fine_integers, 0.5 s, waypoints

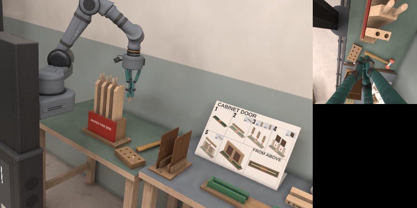R 415 -161 1024, 0 -1 -100, 56 83 -1, 8. Base. Camera -655 -1073 1503, 77 54 -34, 60 -79 12
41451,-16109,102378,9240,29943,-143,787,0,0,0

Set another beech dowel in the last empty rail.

44599,-8420,109648,8037,30339,-4,13,-3,8,1
